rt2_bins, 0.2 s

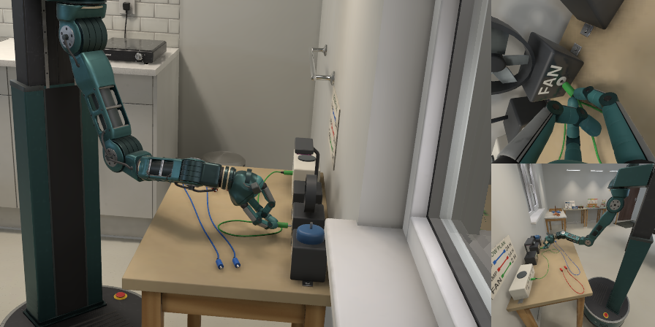R 639 236 808, 49 49 -72, -51 -51 -70, 16, tips 0 29 105, 9 5 151, -8 5 151. Base. Camera 1716 -824 1487, -71 62 -33, 65 76 5

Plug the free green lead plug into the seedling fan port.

0 131 131 129 128 128 128 252 128 128 128 128 128 128 128 128 128 128 128 128
